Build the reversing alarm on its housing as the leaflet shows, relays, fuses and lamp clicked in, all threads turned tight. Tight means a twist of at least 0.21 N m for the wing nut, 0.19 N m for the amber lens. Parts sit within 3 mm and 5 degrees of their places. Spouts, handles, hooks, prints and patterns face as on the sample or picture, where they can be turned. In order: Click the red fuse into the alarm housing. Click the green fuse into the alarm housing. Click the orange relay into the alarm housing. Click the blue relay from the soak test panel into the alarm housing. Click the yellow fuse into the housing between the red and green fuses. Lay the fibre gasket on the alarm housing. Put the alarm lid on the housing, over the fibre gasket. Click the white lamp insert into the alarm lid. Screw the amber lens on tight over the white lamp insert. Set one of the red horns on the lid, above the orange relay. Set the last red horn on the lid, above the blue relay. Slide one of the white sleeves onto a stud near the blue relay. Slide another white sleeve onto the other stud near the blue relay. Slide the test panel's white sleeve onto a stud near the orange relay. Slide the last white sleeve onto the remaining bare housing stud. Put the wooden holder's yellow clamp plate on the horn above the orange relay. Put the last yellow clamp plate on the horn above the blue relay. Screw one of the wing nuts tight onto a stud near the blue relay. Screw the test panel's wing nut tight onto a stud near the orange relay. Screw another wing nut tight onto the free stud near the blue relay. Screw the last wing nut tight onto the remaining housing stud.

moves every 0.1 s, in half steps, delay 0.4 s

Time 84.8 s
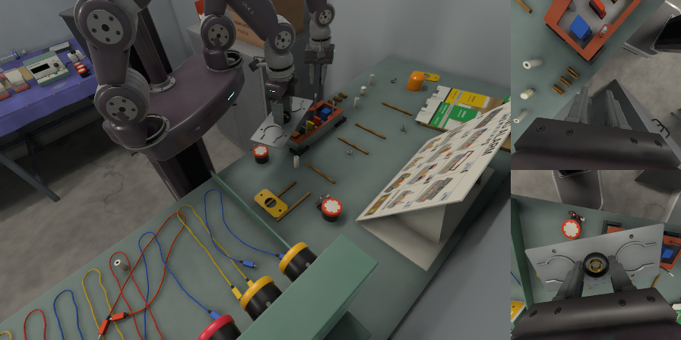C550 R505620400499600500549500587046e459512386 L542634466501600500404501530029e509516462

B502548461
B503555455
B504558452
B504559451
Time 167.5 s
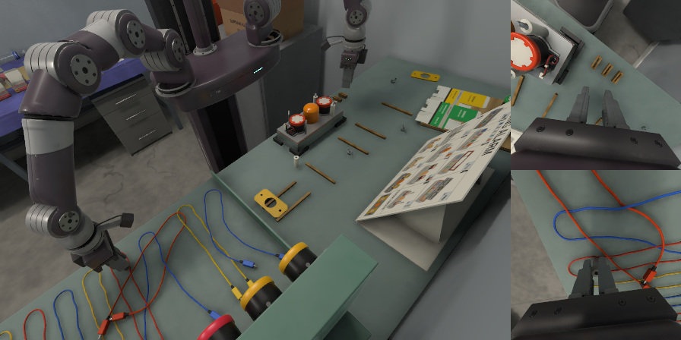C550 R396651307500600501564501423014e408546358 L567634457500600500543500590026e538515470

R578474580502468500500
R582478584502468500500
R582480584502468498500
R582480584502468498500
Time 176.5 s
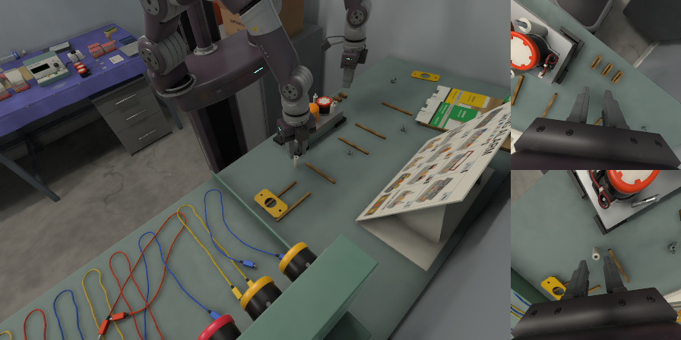C550 R513641382500600500594500534029e477528400 L567634457500600500543500590026e538515470

R496522500
R498512500
hold
hold
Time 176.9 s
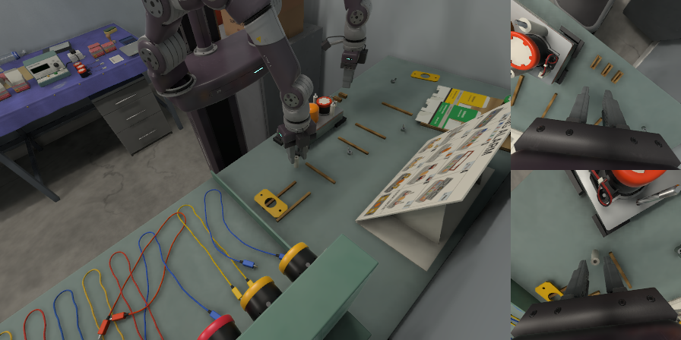C550 R513648382499600500594501534029e480533399 L567634457500600500543500590026e538515470

R498498500500500500471
hold
hold
hold
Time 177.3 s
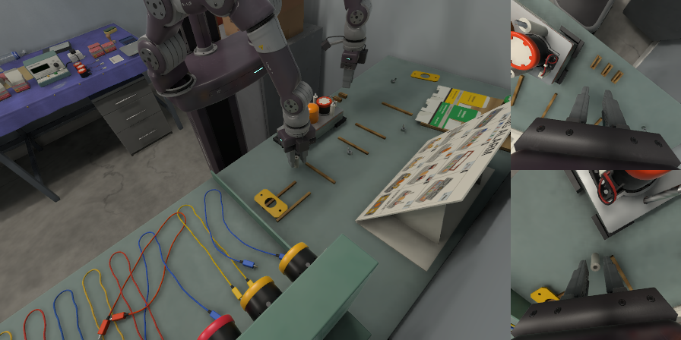C550 R514651382499600500594500534029e481534399 L567634457500600500543500590026e538515470

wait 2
R496478500
R498456504500498500500
R507436524500490500500
R516420543500482500500
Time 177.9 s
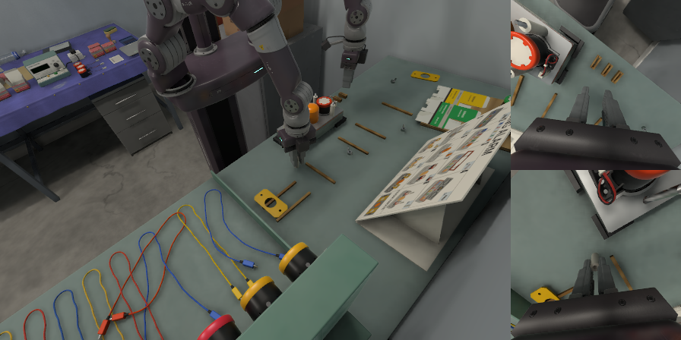C550 R514651382499600500594501534013e481534399 L567634457500600500543500590026e538515470

R525410561500476500500
R529410571502472502500
R529416571502470502500
R527428565502472500500
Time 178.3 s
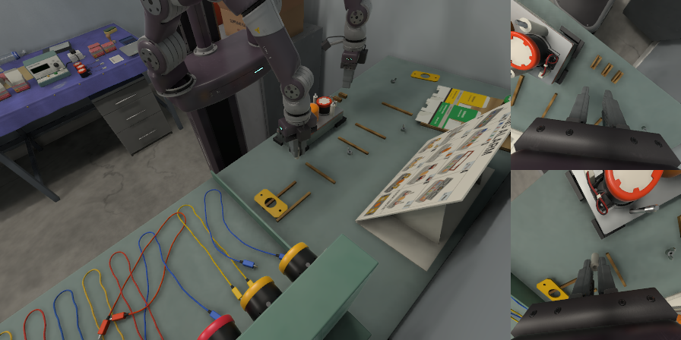C550 R515638387500600500591500541013e477525404 L567634457500600500543500590026e538515470

R520448549502478500500
R512468533502486500500
R505484518
R500494506500498500500
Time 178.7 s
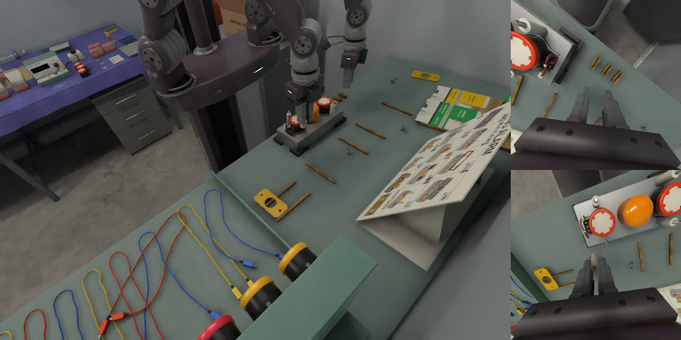C550 R522620401500600500581500559013e472515415 L567634457500600500543500590026e538515470

hold
hold
R498512500
R498526500
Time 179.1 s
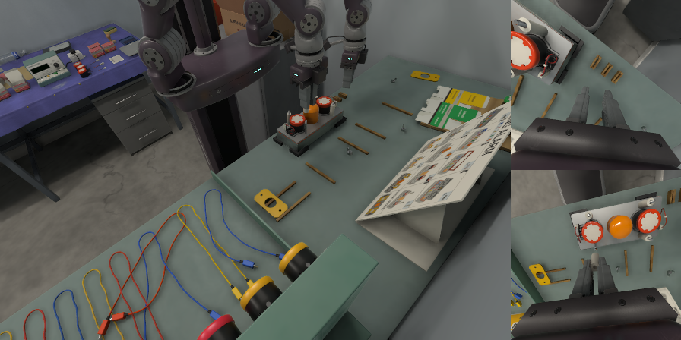C550 R524616406499600500577500564013e472514417 L567634457500600500543500590026e538515470

R498532500
R496532500
R496524502
R498512502
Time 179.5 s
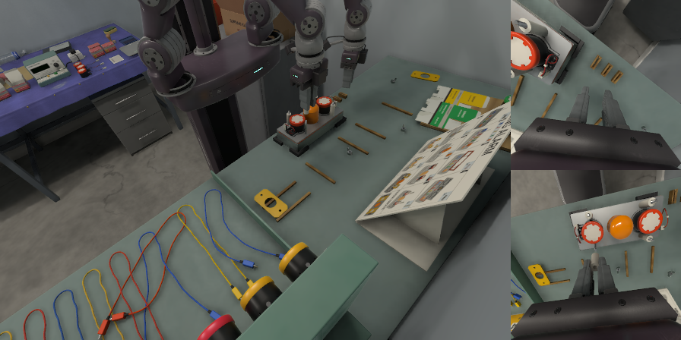C550 R524619406499600500577500564013e473515417 L567634457500600500543500590026e538515470

R498508500
R496508500
R496506500
hold
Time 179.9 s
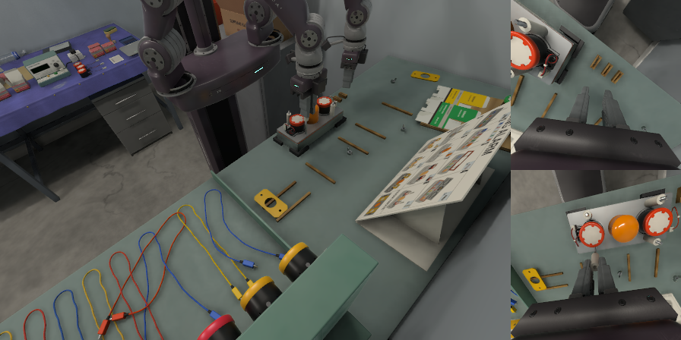C550 R524624406499600500577500564013e476518416 L567634457500600500543500590026e538515470

hold
hold
R498512500
R498526500
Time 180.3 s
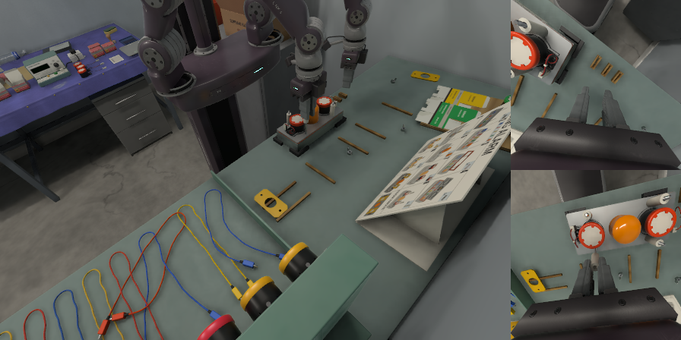C550 R524626406499600500577500564013e476519416 L567634457500600500543500590026e538515470

R498534500
R496536500
R496534500
R498530500
R498520500
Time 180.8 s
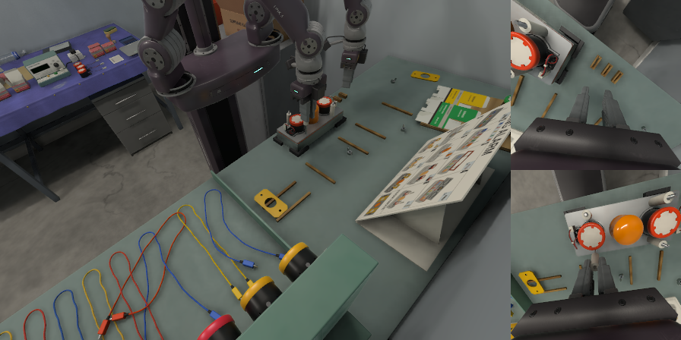C550 R524630406499600500577501564013e479522416 L567634457500600500543500590026e538515470

R498512500
R496506500
hold
hold
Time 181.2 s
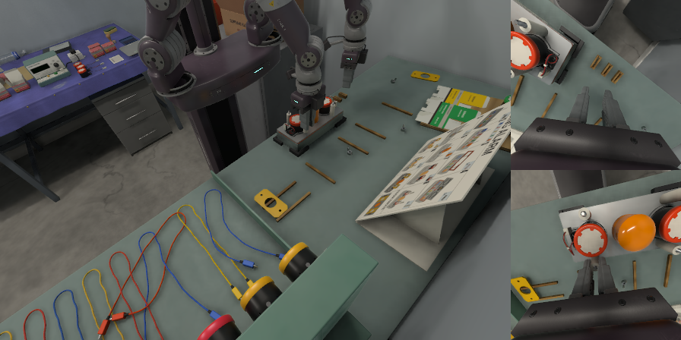C550 R524637406499600500577501564013e481526415 L567634457500600500543500590026e538515470

R496502500500500500510
hold
hold
hold
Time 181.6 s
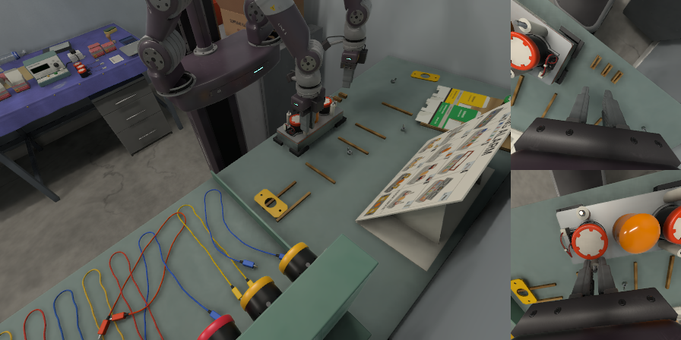C550 R524638406500600500577500564013e482526415 L567634457500600500543500590026e538515470

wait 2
R498478500
R498458500
R494444496
R485440485500498500507
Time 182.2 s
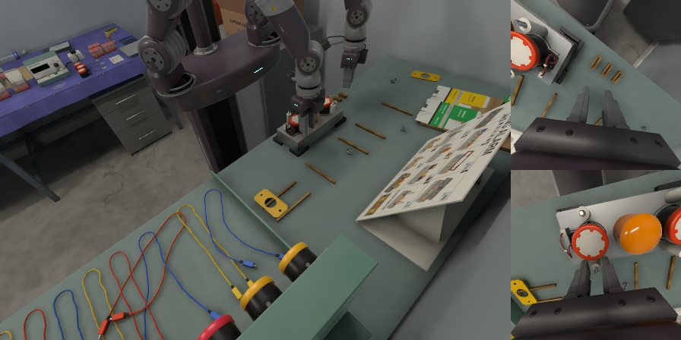C550 R524639406500600500577500564023e482526415 L567634457500600500543500590026e538515470

R466464458
R447496430500498500507
R436518413
R430530409500498502507
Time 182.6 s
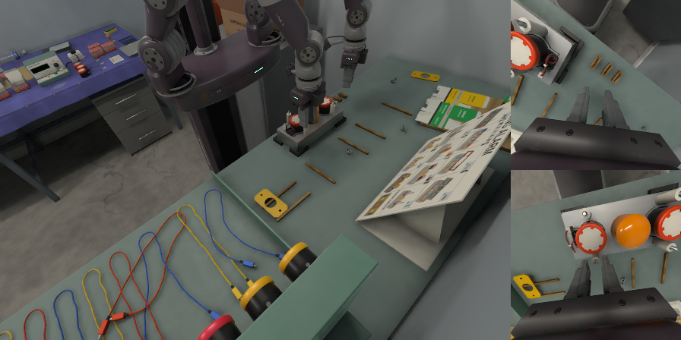C550 R523629405500600500577500564026e476519415 L567634457500600500543500590026e538515470

R430532409
R428534409498498500507
R430534407
R430534409498498500506
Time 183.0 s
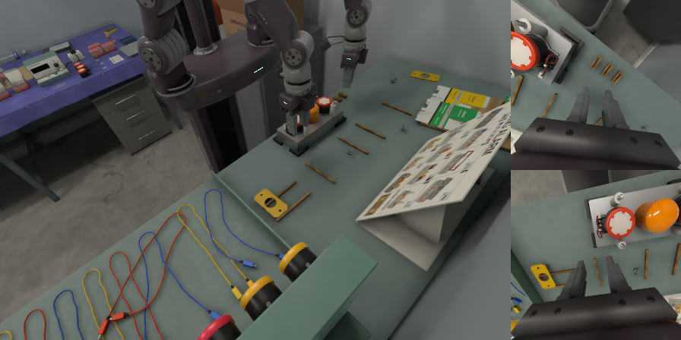C550 R512629389500600501576499565044e471518405 L567634457500600500543500590026e538515470

R434532415
R442528425
R459520446
R472512465498498502500
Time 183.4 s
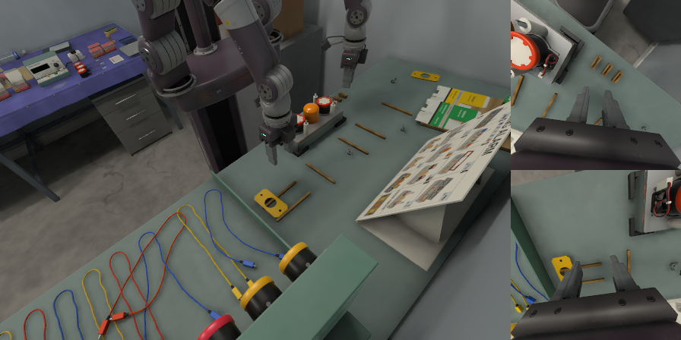C550 R498637369500600501575499566057e466522392 L567634457500600500543500590026e538515470

R485506483
hold
hold
hold
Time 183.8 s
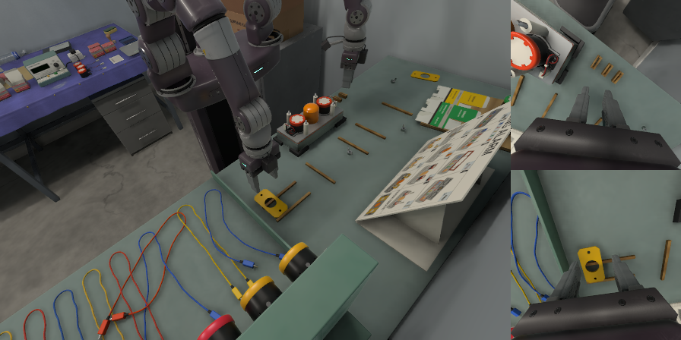C550 R487642355500600501574499567057e462527383 L567634456500600500543500590026e538515470

hold
hold
hold
R500498502
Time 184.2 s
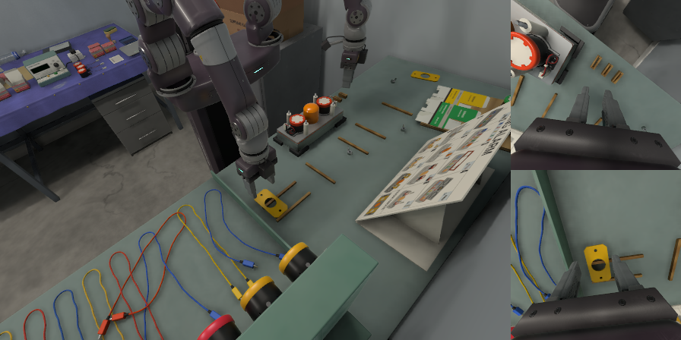C550 R486643354500600501574500567057e462527383 L567634457500600500543500590026e538515470

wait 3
R498514502
R498532502
R498540500
R500540500
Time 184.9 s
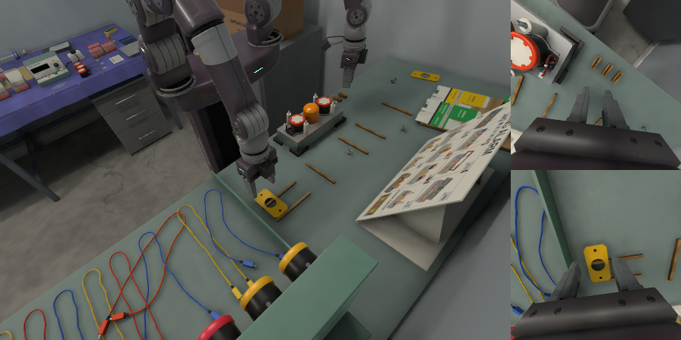C550 R487643354499600501574500567057e462527383 L567634457500600500543500590026e538515470

R498536502
R498530502
R498516502
hold
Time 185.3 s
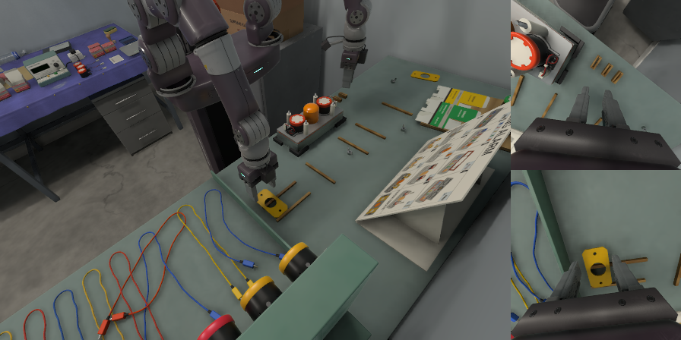C550 R487650354499600501574500567057e464533380 L567634457500600500543500590026e538515470

R498498500
R498498500500500500460
R498498500500500500460
R498498500500500500490
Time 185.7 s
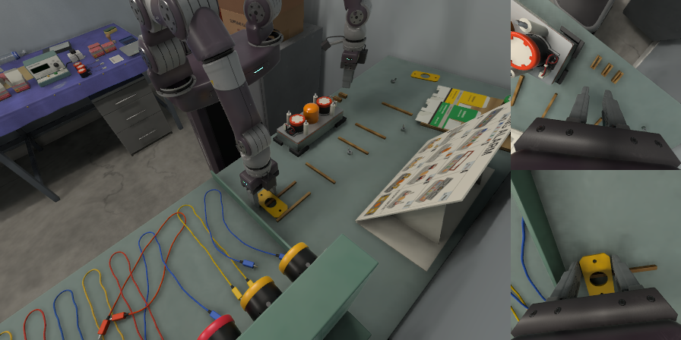C550 R487655354499600501574500567057e465536379 L567634457500600500543500590026e538515470

R498498502500500498490
R498498502500500498490
hold
hold
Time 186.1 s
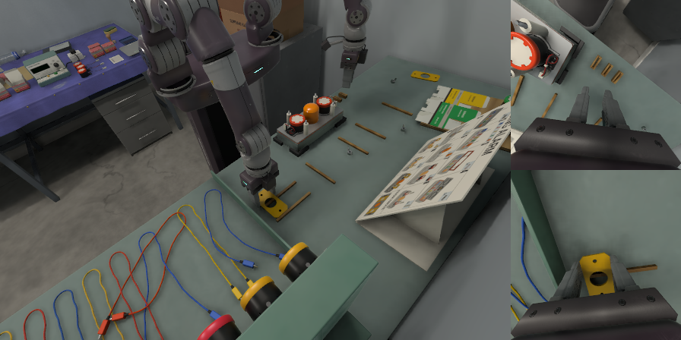C550 R487655354499600501574500567051e465536379 L567634457500600500543500590026e538515470

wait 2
R500480500
R500462506
R509452532
R523448561
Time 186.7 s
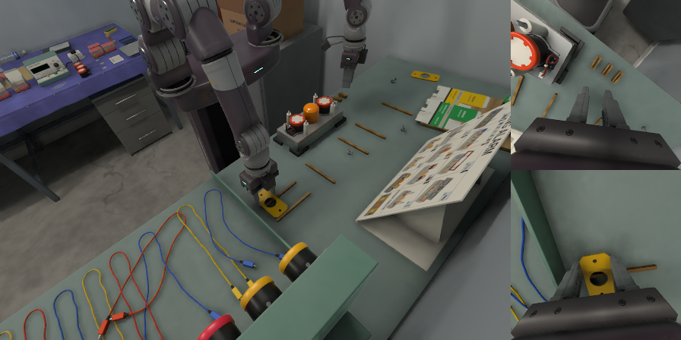C550 R487655354500600501574499567051e465536379 L567634457500600500543500590026e538515470

R534450587500502502500
R539456600
R539460604502502500500
R539460606
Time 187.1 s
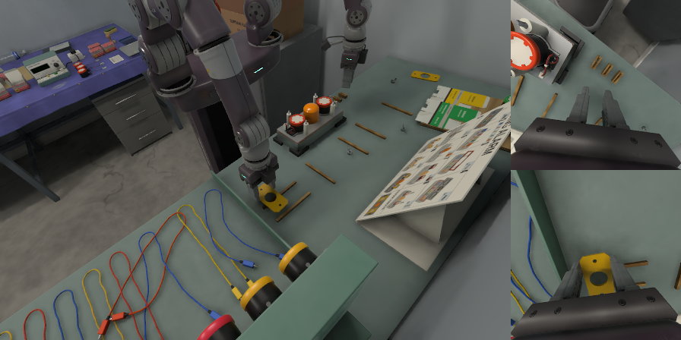C550 R488647358500600500574500567051e465528386 L567634456500600500543500590026e538515470

R539460606504502498500
R539458606
R539458606502502500500
R541460602502504500500
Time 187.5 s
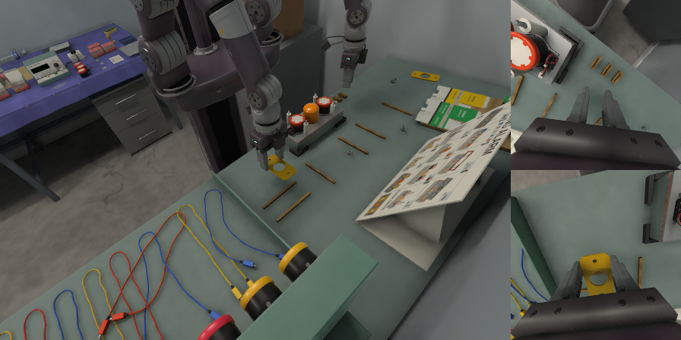C550 R497638380499600499575501566051e467519401 L567634457500600500543500590026e538515470

R537464596
R532466585
R521476563
R512484539
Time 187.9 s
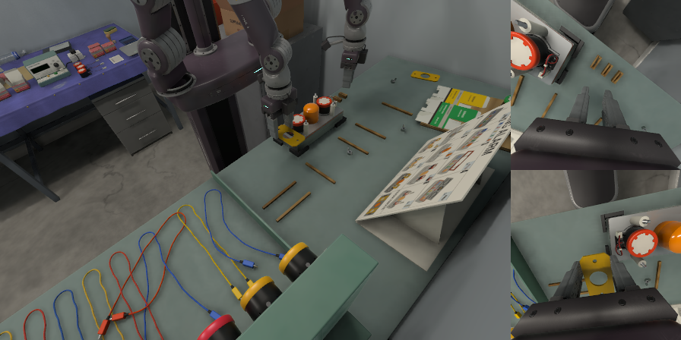C550 R505629403499600499576501565051e468513416 L567634457500600500543500590026e538515470

R505492520
R500496506
hold
hold
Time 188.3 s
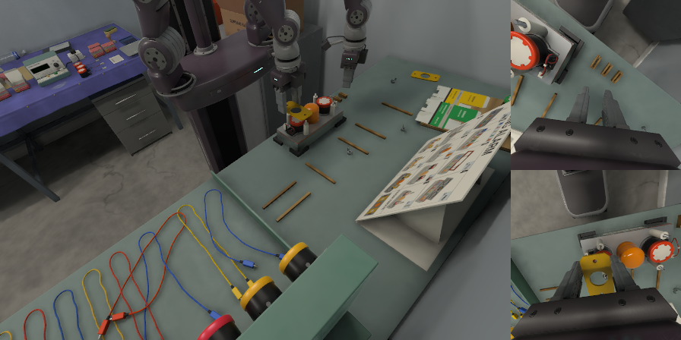C550 R512623419500600500577501564051e467511423 L567634457500600500543500590026e538515470

hold
hold
hold
R496500500
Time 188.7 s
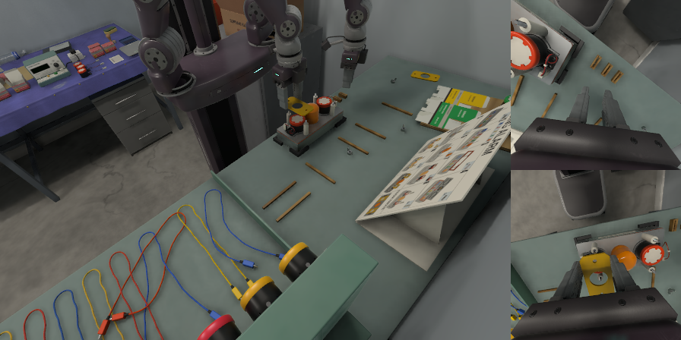C550 R512622420500600500577500564051e467511424 L567634457500600500543500590026e538515470

hold
R496498500
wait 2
R496510500
R496524500
R498530500
R498530500
R498524500
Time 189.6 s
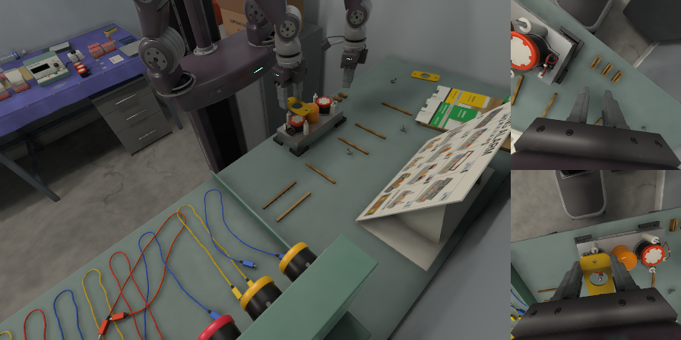C550 R512622420500600500577500564051e468512424 L567634457500600500543500590026e538515470

R498514500
R496508500
R496506500
R498504500
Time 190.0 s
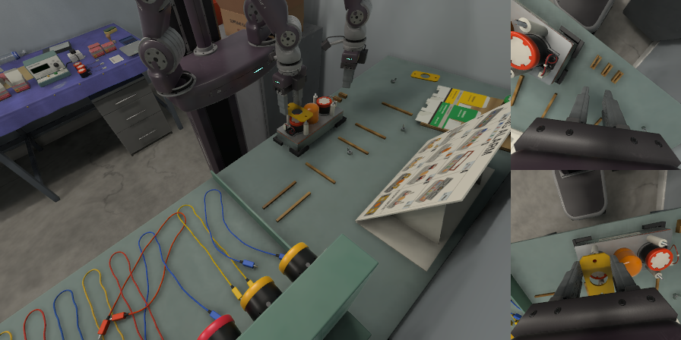C550 R512629420499600500577500564051e472516423 L567634457500600500543500590026e538515470

R498500500
hold
hold
R498502500
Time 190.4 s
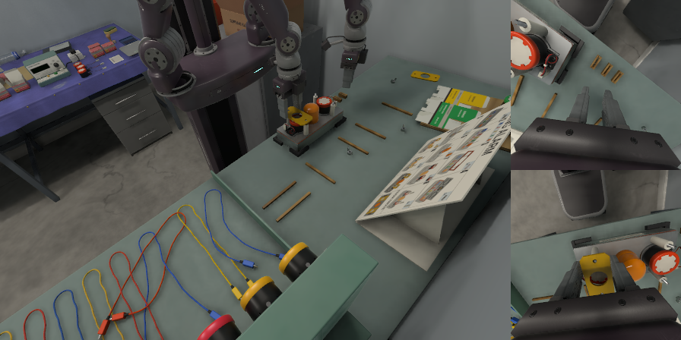C550 R512632420499600500577500564051e473517423 L567634457500600500543500590026e538515470

R498508500
R496510500
R496508500
hold
hold
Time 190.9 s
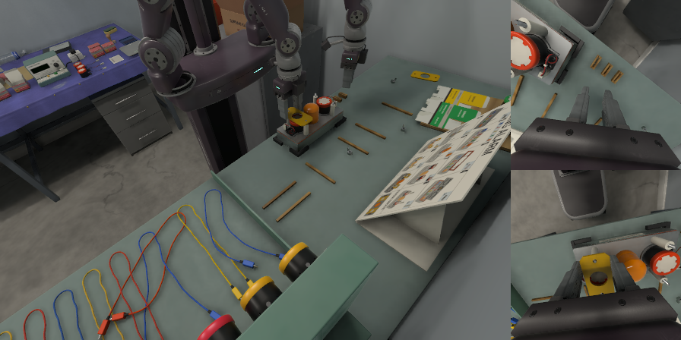C550 R512632420500600500577500564051e473517423 L567634457500600500543500590026e538515470

R496500500500502500510
R496500500500502500506
hold
hold
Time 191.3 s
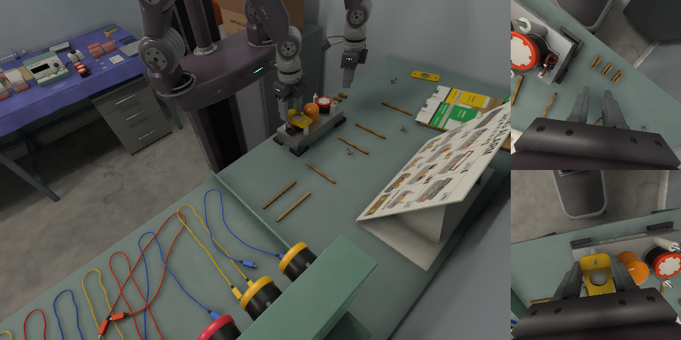C550 R512634420500600500577500564051e474518423 L567634457500600500543500590026e538515470

hold
hold
R498480500
R498460500
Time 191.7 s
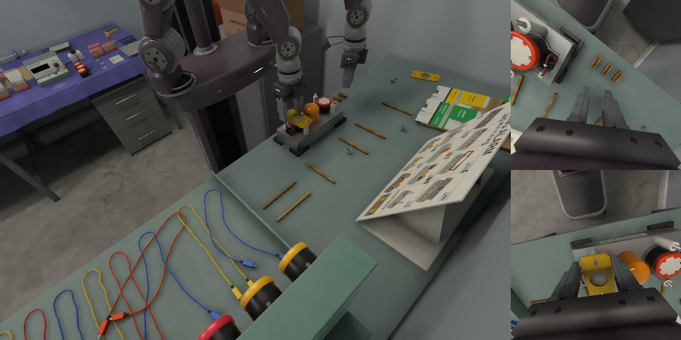C550 R512634420499600500577500564057e474518423 L567634457500600500543500590026e538515470

R496456500
R496462500
R498476500
hold
hold
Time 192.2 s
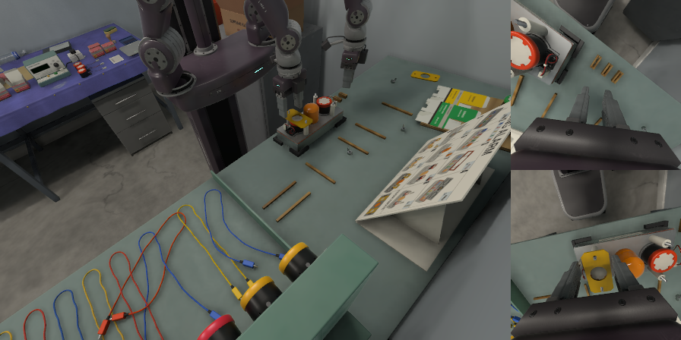C550 R512628420500600500577500564057e470514423 L567634457500600500543500590026e538515470

hold
B501500500
B509502500
B523507499
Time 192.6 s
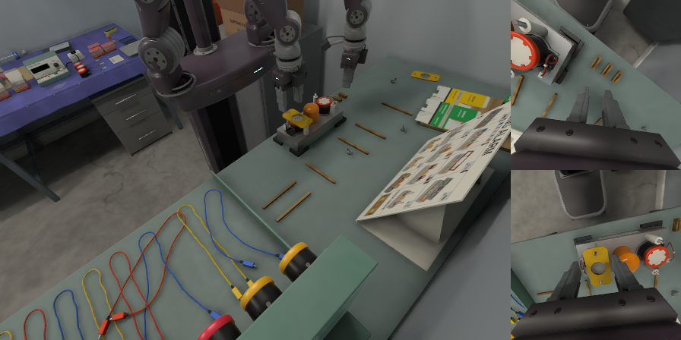C550 R512625420500600500577500564057e469513423 L567634457500600500543500590026e538515470

B537511499
B546514499
B549515498
B546514498
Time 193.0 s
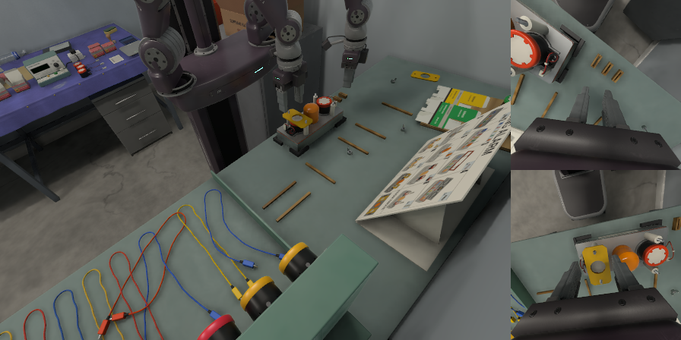C550 R514624418500600500577500564057e473513421 L570633455501600500543500590026e542515467

B536511499
B522506499
hold
hold
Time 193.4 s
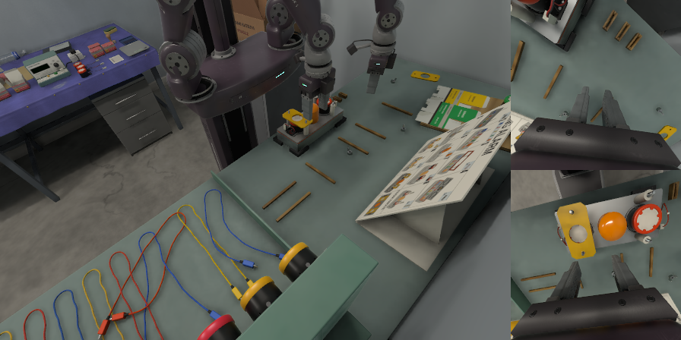C550 R535625405499600501577500563057e491513409 L590635441500600500544500590026e560515455

hold
hold
hold
hold
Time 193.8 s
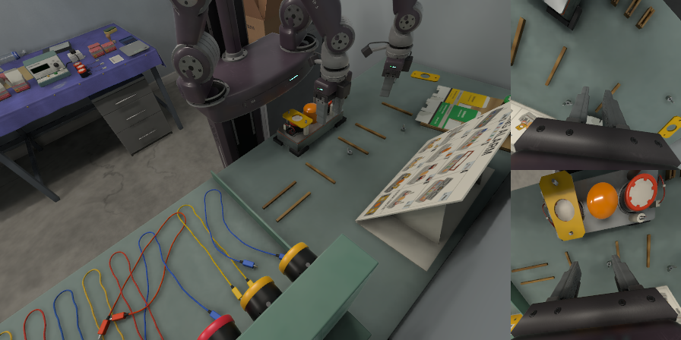C550 R538625402500600500578500563057e495512406 L593634438500600500544500590026e564514452

hold
hold
L509500514500502500503
L525506527500504500508
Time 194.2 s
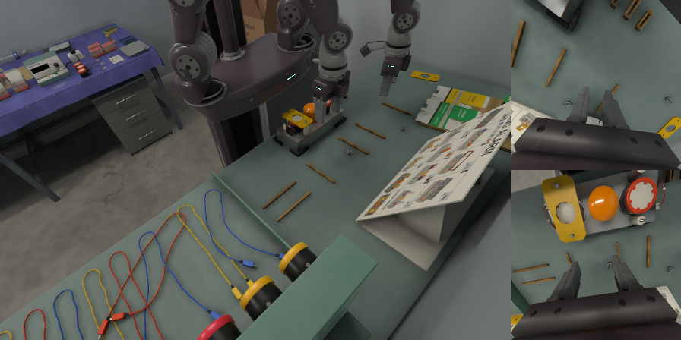C550 R539625402499600501578500563057e495513406 L594634438500600500544500590026e565515452

L546512544500506500500
L563516561500508498512
L573518573500510498500
L576518579500512498505
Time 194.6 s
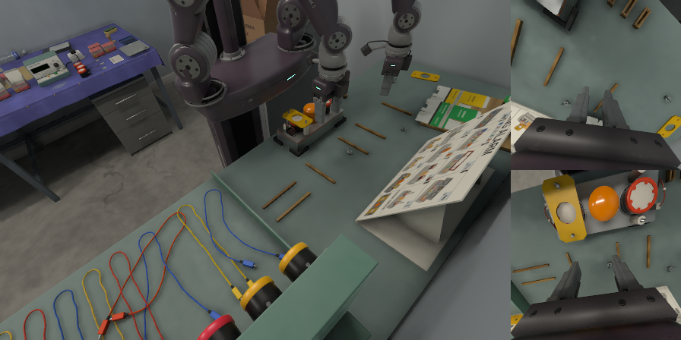C550 R538625402500600500578500563057e495513406 L597635441500600500545500589026e567516453

L580518580502512498500
L580520580502512498505
L582520580502512498500
L582520580502512498505
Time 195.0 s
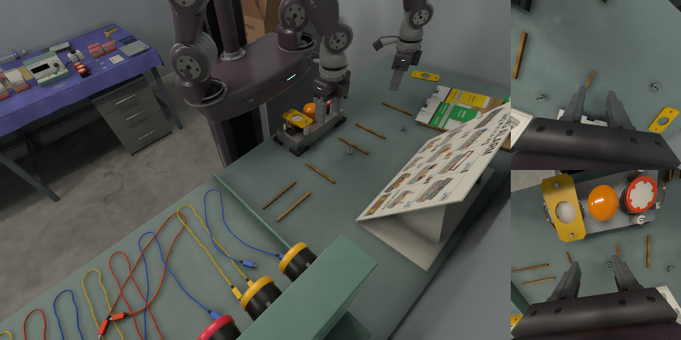C550 R538625402500600501578500563057e495513406 L612639456500600499552501586043e577522463

L582520582502512498500
L580518580502512498504
L574518575502510498500
L565516565500508496500
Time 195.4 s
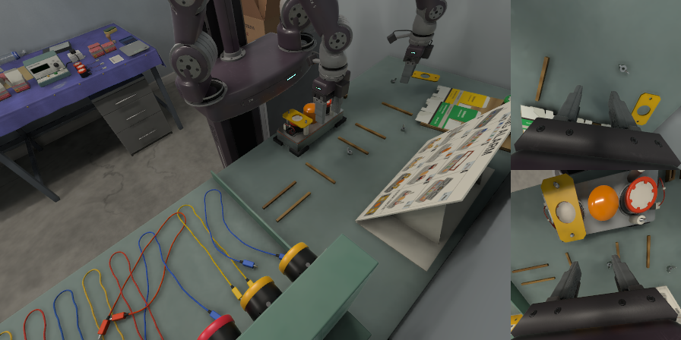C550 R538625402500600501578500563057e495513406 L630644474500600500559501580053e587532473

L548510548500506496500
L531504531502506498500
L515500513
L502498504
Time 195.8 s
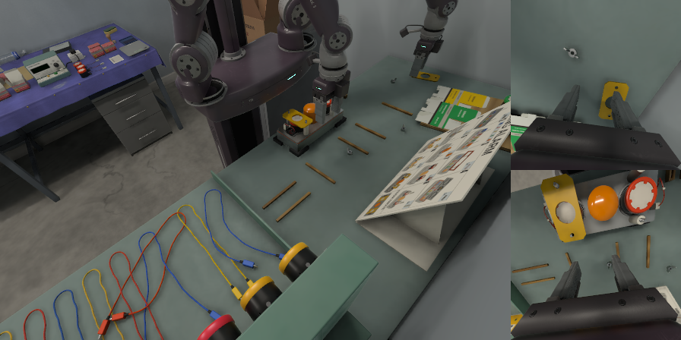C550 R538625402500600500578500563057e495513406 L647649490500600499565501576057e594546483

hold
hold
hold
L498498500
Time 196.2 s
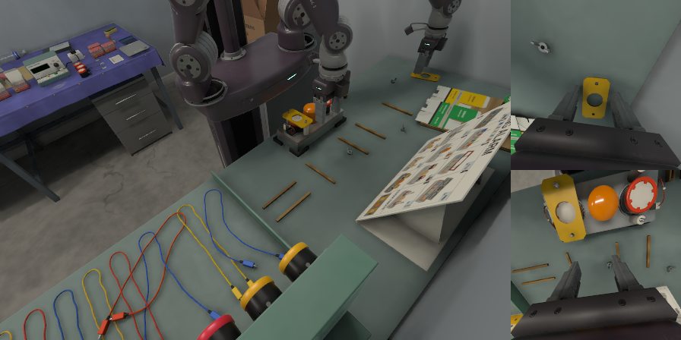C550 R538625402500600500578500563057e495513406 L651650495500600500567500574057e596550485

hold
L498496498
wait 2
L496498500
hold
L496506500500494500500
